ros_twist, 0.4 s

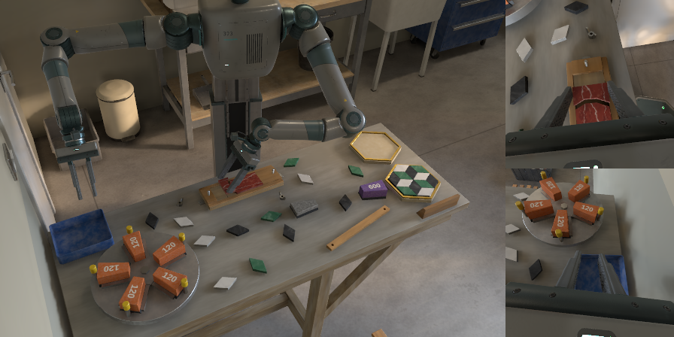R 579 -597 1063, 63 11 -77, 17 -99 0, 36. L 442 -121 910, 16 -55 -82, -96 -28 0, 75. Base. Camera 1793 -266 2235, -72 13 -68, 17 99 1

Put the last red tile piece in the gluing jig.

right_twist: {linear: {x: 0.000, y: 0.000, z: 0.000}, angular: {x: 0.00, y: 0.00, z: 0.00}}
right_gripper: {position: 0.036}
left_twist: {linear: {x: 0.000, y: 0.003, z: -0.011}, angular: {x: 0.00, y: 0.00, z: 0.02}}
left_gripper: {position: 0.065}
cmd_vel: {linear: {x: 0.000, y: 0.000}, angular: {z: 0.000}}
